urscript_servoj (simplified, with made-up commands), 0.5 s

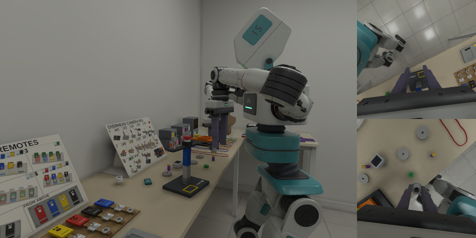R joints 113 41 -111 137 -83 74 166, 292 -140 127, 1 1 -100, -96 -27 -1, 30. L joints 112 59 -88 130 -68 99 -149, 320 221 237, 0 0 -100, 66 75 0, 45. Torso joints 353. Base. Camera 448 1023 429, 4 -99 -12, -100 -4 0
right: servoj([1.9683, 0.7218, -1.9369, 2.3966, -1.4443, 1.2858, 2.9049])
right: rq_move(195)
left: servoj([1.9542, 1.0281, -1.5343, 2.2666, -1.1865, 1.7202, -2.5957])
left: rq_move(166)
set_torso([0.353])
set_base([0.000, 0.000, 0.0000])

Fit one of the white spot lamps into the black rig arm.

right: servoj([1.9711, 0.7183, -1.9341, 2.4025, -1.4428, 1.2868, 2.9141])
right: rq_move(254)
left: servoj([1.9569, 1.0318, -1.5316, 2.2737, -1.1825, 1.7207, -2.5917])
set_base([0.081, -0.005, -0.1215])
